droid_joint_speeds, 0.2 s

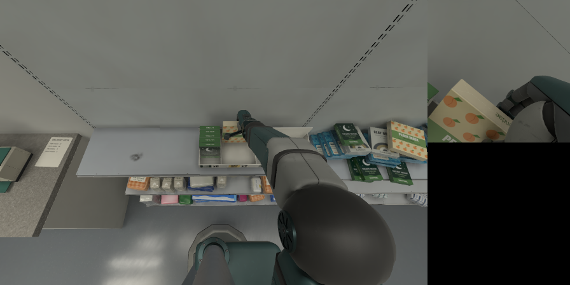R joints -89 37 100 -4 2, 59 652 268, -2 18 -98, 5 98 17, 26, tips 16 29 124, 21 70 125, 5 71 125. Torso joints 938. Base. Head 90 62. Camera -60 238 890, 0 47 -88, 100 0 0

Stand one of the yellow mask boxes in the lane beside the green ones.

[0.00, 0.00, 0.01, 0.00, 0.00, 0.72, 0.000, 0.000, 0.000, 0.000, 0.000, 0.000, 0.000, -0.014, 0.000, 0.000, 0.000, 0.000, 0.00, 0.00, 0.00]
